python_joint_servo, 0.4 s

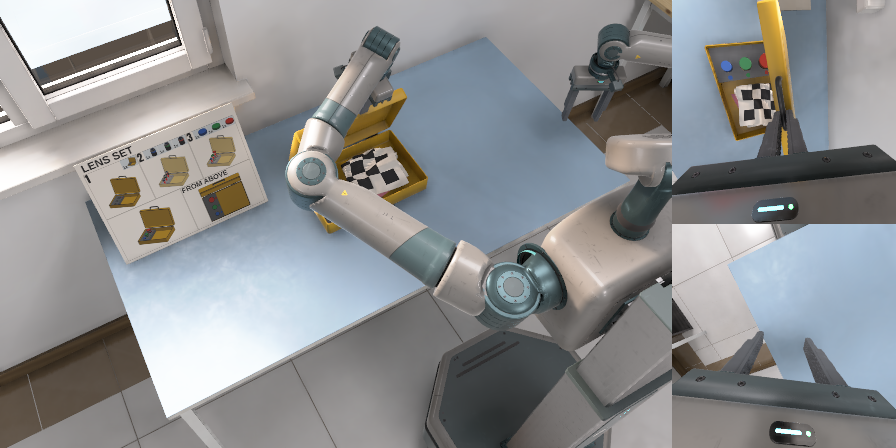R joints 88 70 -87 118 -90 91 -102, 504 -401 128, 0 0 -100, 50 87 0, 75. L joints 100 34 -83 92 84 -93 -32, 712 187 279, 29 1 -96, 96 1 29, 10. Torso joints 649. Base. Camera -238 726 1432, 49 -23 -84, -47 -88 -3
right.servo_j([1.536, 1.213, -1.514, 2.051, -1.570, 1.594, -1.780])
right.gripper.move(0.075)
left.servo_j([1.746, 0.591, -1.451, 1.602, 1.466, -1.631, -0.562])
left.gripper.move(0.010)
torso.move(0.649)
base.move(0.000, 0.000, 0.000)

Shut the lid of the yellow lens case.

right.servo_j([1.535, 1.213, -1.514, 2.051, -1.572, 1.593, -1.781])
left.servo_j([1.673, 0.707, -1.453, 1.966, 1.445, -1.627, -0.319])
left.gripper.move(0.000)
